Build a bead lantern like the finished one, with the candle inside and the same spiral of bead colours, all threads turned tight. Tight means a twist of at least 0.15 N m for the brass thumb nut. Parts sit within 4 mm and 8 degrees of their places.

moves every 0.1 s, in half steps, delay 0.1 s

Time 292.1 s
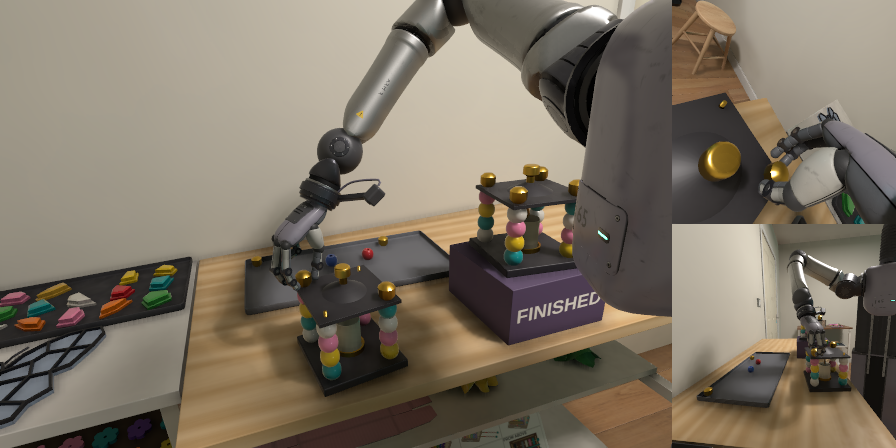C521 R482574382501600499427501431026t513519604i521558605m505558604r492536547e552488420

R502496506501354502500t500496500i499504500r500498505
R501494497496350501500r500499505
R501496496496350499500t500501500m500501500
R500496494496350499500
R500498494497350499500r500500501
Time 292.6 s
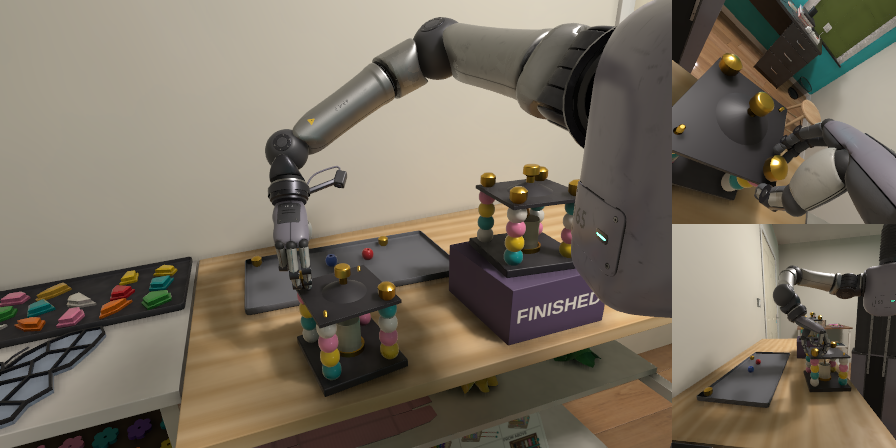C521 R482574384500600501521501402035t513515604i520563605m505562605r492533554e536497416

R501498496499350498500
R501498496499350498500
R503498497500352500500
R501496497500352500500
R501496497500352500500
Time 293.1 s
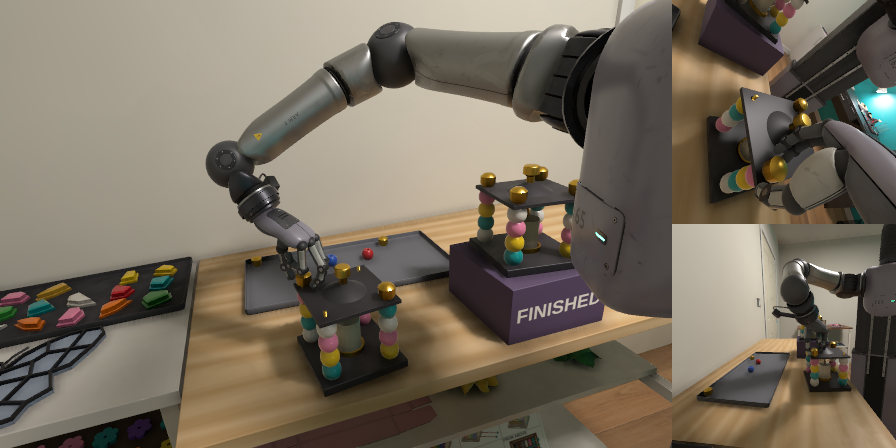C521 R482574383499600500595501470034t513516604i520563605m505563605r492533555e520497404

R501496497502352499500
R501498497502352499500
R501498497502352499500
R501498497500352500500
R501498497500352500500
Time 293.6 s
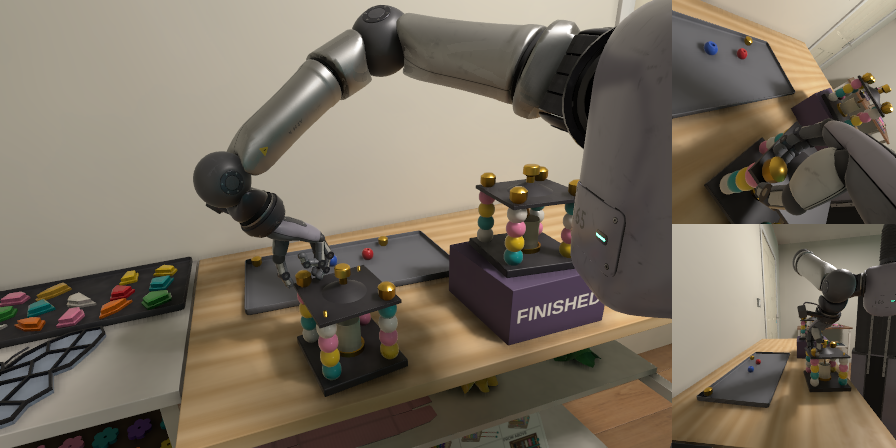C521 R482574383499600500573501568034t513516604i520563605m505563605r492533555e518491400

R501498497500352500500
R501498497500352500500
R501498497502352499500
R501498497502352499500m500499500
R501498496500352500500t499508500i500491500m500495500
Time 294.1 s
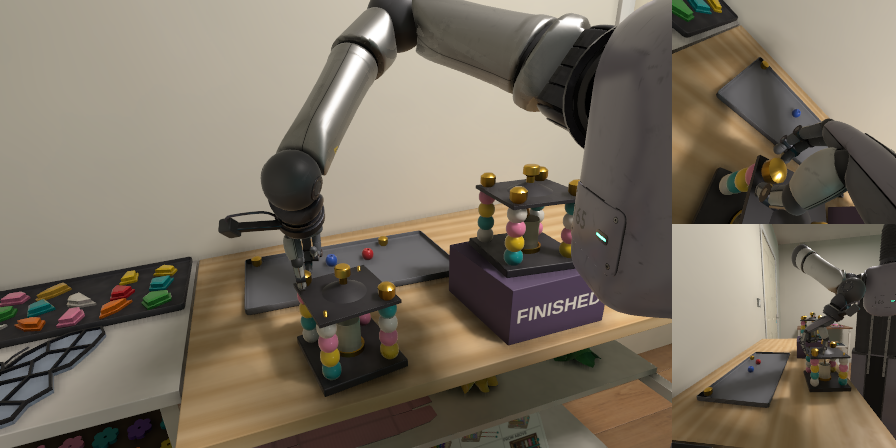C521 R481574383500600499478501598034t513516604i520563605m505563605r492533555e528484406

R501498496500354500500t499510500i500490500
R503498495500382500500t500506500i500495500m500495500
R503498495503426501500t500498500i500496500m500495500
Ri500499500m500495500
Rt500506499i499495499m500498499
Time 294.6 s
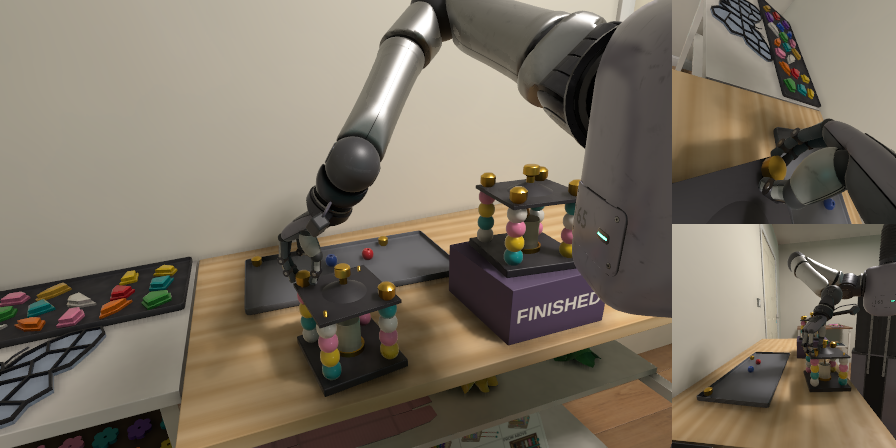C521 R482574383500600499415501552022t513522604i520556605m505557605r492533555e542483414

R499498498500498500500t501513497i499493498m500497498r500500498
Rt501518495i498492497m500495497
Rr500500497
R499498498500502500500t501512497i499492498
R499498498500508500500r500500498e497506503
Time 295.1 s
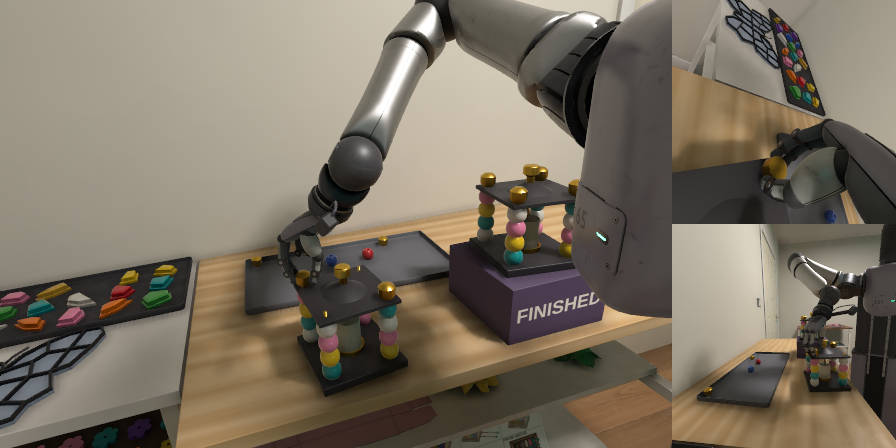C521 R482574383500600500412500548018t513524604i520554605m505555604r492533552e543483415

R500498500500524500500r500500498
R500498500500560500500i499493498r500500498
R500498500500596500500
R499498498500622500500t501514496r500501498
R499498498502634499500t501516495i498492497m499494498
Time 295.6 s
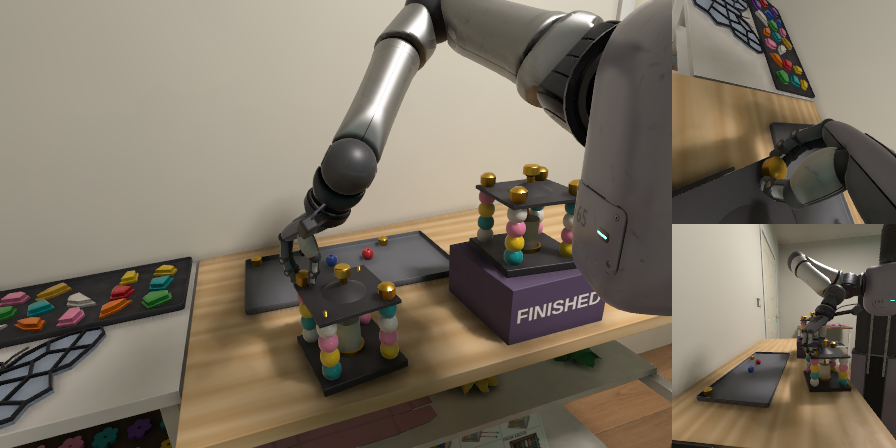C521 R482574383500600499435501576018t513523604i521553605m506555604r492533550e534483410

R501498497502638499500t502518494i498492497m499493498r500501498
R501498497502638499500t503519494i498492497
R503498497502638499500r500501499
R503498497502638499500
R503498497500638500500
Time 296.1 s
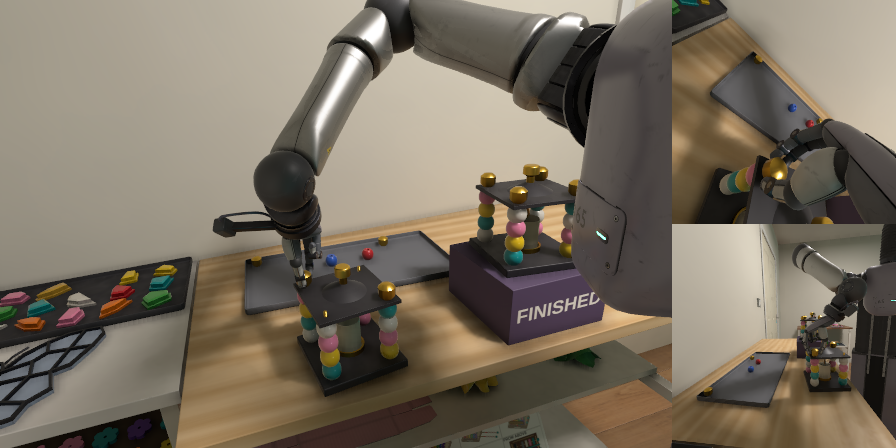C521 R481574383500600500525500597017t512523604i520553605m505554605r492535547e520488400

R503498497500636500500
R503498497500636500500
R501498497500636500500
R501498497500638500500
R501498497500638500500
